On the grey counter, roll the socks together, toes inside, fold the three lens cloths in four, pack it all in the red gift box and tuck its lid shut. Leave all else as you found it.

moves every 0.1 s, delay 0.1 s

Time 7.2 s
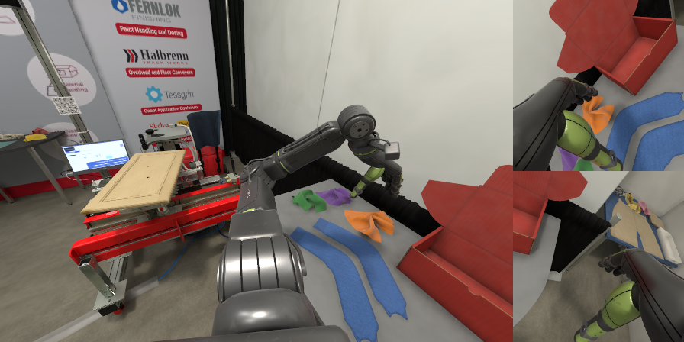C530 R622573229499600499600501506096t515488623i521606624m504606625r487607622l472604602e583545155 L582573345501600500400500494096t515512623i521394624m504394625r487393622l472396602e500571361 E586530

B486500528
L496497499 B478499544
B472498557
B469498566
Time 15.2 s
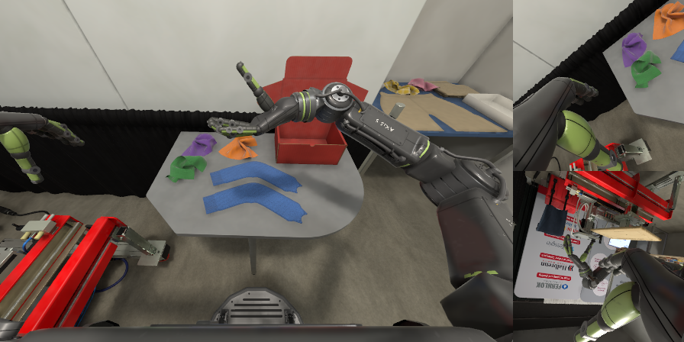C548 R486534340422441522439563452096t515488623i521606624m504606625r487607622l472604602e598568300 L387567322500600500499500400096t515512623i521394624m504394625r487393622l472396602e366565242 E500548

R515468535456508525500e496510500
R517480537455507523500e496510500
R518492537453506521500e495511500
R516504536452504520500e495511500
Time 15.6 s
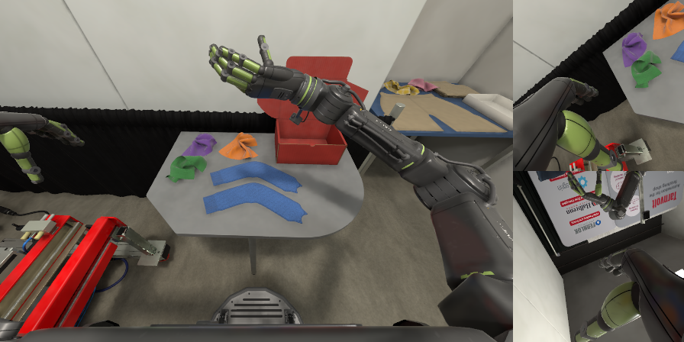C548 R493524356446445564421506439096t515488623i521606624m504606625r487607622l472604602e597571300 L388567322500600500499500400096t515512623i521394624m504394625r487393622l472396602e366565242 E500548

R514514532453503518500
R511524527453501515500
R507530520453500514500e496510499
R503536512453498512500e495511499
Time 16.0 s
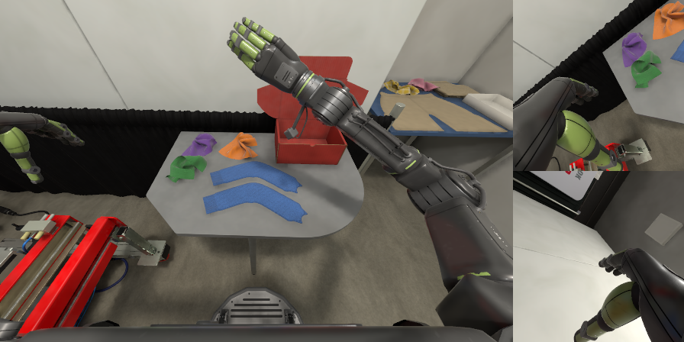C548 R499531372459491591425447461096t515488623i521606624m504606625r487607622l472604602e596574299 L388567322500600500499500400096t515512623i521394624m504394625r487393622l472396602e366565242 E500548

R501541504455497509500e495510499
R506550502457500504500e499509497
R515559504462504496500e501508496
R525564506468506489500e504507494
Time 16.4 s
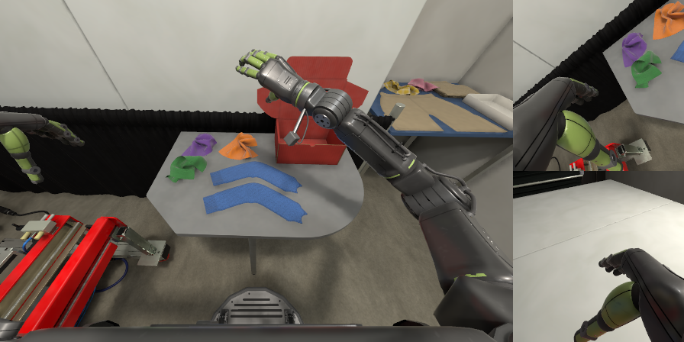C548 R501556375457551574433426512096t515488623i521606624m504606625r487607622l472604602e595580298 L388567322500600501499501400096t515512623i521394624m504394625r487393622l472396602e366565242 E500548

R530561502473505486500e505505494
R531559496475504485500e506504494
R529553491476503486500e505503495
R528547486478502487500e505503495
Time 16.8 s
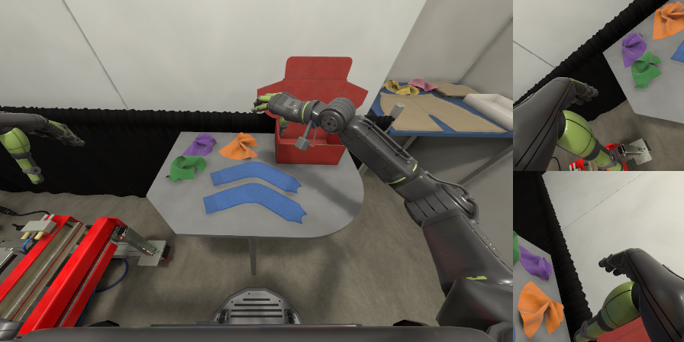C548 R514584374475584549423452542096t515488623i521606624m504606625r487607622l472604602e598582295 L388567322500600500499500400096t515512623i521394624m504394625r487393622l472396602e366565241 E500548

R526539483480501488500e504503496
R524534482482500490500e504503496
R522529482484499491500e504502496
R519524482485499493500e503501497
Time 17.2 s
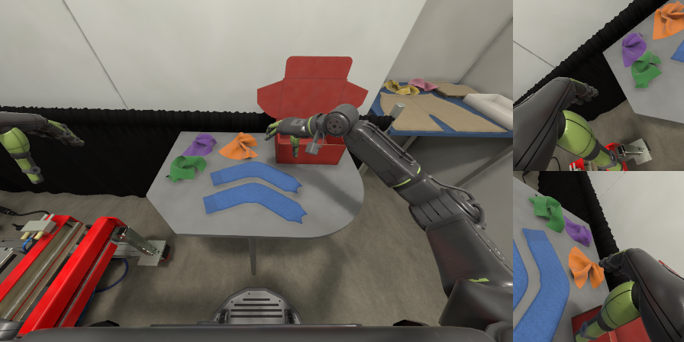C548 R525601366490597523418479553096t515488623i521606624m504606625r487607622l472604602e600583292 L387567322500600500499500400096t515512623i521394624m504394625r487393622l472396602e366565242 E500548

R516518484487499494500e502501498
R514514486490499495500e501502498
R511510488492499496500
R508507491494499497500
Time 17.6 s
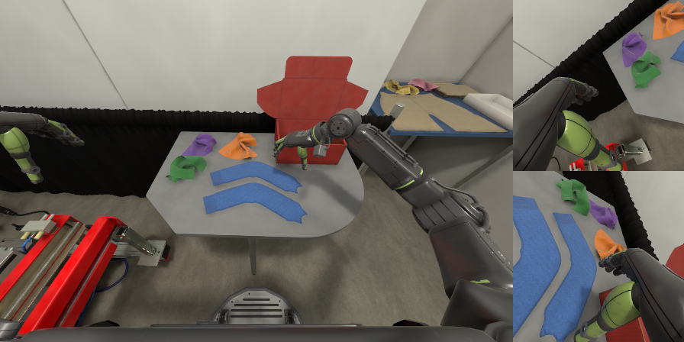C548 R531609360497600506416494554096t515488623i521606624m504606625r487607622l472604602e600584292 L387567322500600500499500400096t515512623i521394624m504394625r487393622l472396602e366565242 E500548

R506504494496499498500
R503501497
hold
hold
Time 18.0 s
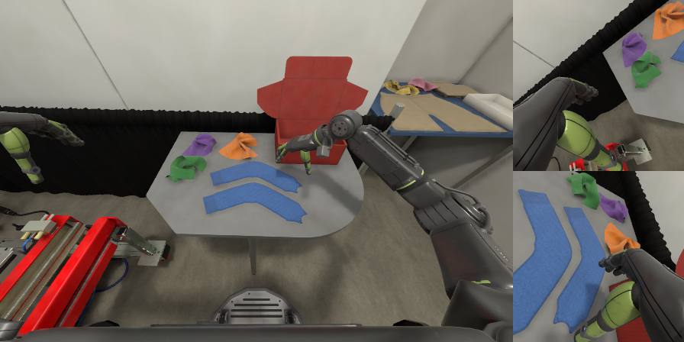C548 R533611357500600500415500553096t515488623i521606624m504606625r487607622l472604602e601584291 L387567322500600500499500400096t515512623i521394624m504394625r487393622l472396602e366565242 E500548

R501499499
hold
R502498498
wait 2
Rt500501500i500499500m500499500r500499500l500499500 L502499500500501500500t500499500i500501500m500501500r500501500l500501500
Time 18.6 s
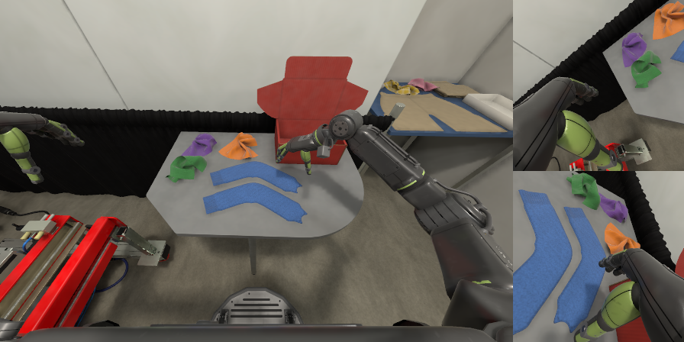C548 R533611357500600500415500553096t515488623i521606624m504606625r487607622l472604602e601584291 L387567322500600500499500400096t515512623i521394624m504394625r487393622l472396602e366565242 E500548

R501500499t500504501i500498501r500498500l500499501 L507501504500504500500t500496501i500502501r500502500l500501501
R501501500t500512503i500494502m500496500r500495500l500497502 L513504510500508500500t500488503i500506502m500504500r500505500l500503502
R501502500t500506501i500496501m500499500 L521507516500513500500t500494501i500504501m500501500
R500503500t500513502i500491502m500497500r500494500l500495503 L526509520500517500500t500487502i500508502m500503500r500506500l500505503
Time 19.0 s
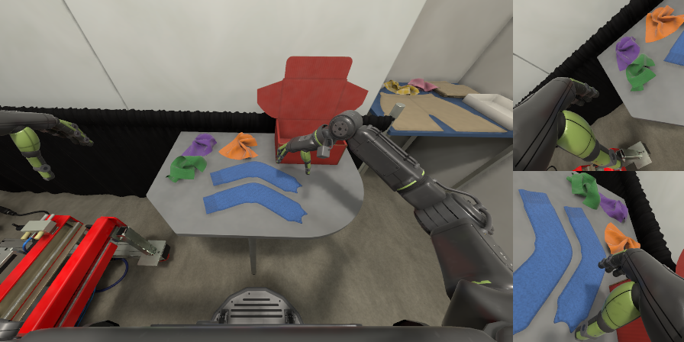C548 R534612357500600500415500553091t515496625i521601626m504604625r488602622l472602604e601584291 L393569326500600500487500401091t515504625i521399626m504396625r488398622l472398604e365558241 E500548

R500503500t500500499i500499500m500495500l500498501 L527512521500518500500t500500499i500501500m500505500l500502501
R500503500t500501499i500497498r500495500l500496502 L527513521501517500500t500499499i500503499r500505500l500504502
R501503500i500501498m500495500r500496500l500496502 L527514520501516499500m500505500r500505500l500504502
R501503500t500503500i500497498m500495500r500495500l500495502 L528515521501517499500t500497499i500503498m500505500r500505500l500505502
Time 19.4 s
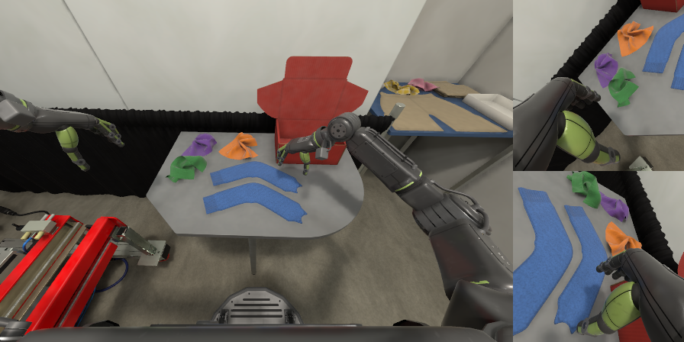C548 R533613357500600500415500553083t515499625i521594627m504599625r488597622l472597606e601585291 L402574334500600499465499406083t515501625i521406627m504401625r488402622l472403606e366539242 E500548

R500504500t500504500i500499499m500495500r500495500 L529517521501517500500t500496500i500499499m500505500r500505500
R500504500t500505500i500497500m500495500r500495500l501497501 L529517520501516500500t500494500i500502499m500505500r500505500l501503501
R500504500t500504500i500495500m500495500r500495500l500496501 L528518518501515499500t500495500i500504500m500505500r500505500l500504501
R500503500t500504500m500495500r500495500l500494502 L529518518501514499500t500495500i500509500m500505500r500505500l500506502
